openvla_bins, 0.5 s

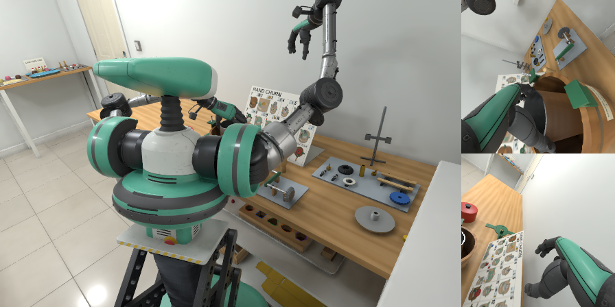R 266 -396 1007, 5 76 65, -38 -58 72, 66, tips 15 6 124, 24 87 126, 6 88 126, -10 40 66, -21 39 59. L 3 -113 1116, 25 53 81, -92 -13 37, 96, tips 15 12 123, 21 -109 122, 4 -109 125, -12 -106 122, -28 -102 104. Base. Camera 669, -9 -85 -52

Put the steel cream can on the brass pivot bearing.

128 128 128 128 128 128 176 128 128 128 128 128 128 128 128 128 128 128 128 128 128 128 129 142 136 128 128 128 241 128 128 128 127 127 127 128 128 128 128 128 128 128 128 128 128 128 128
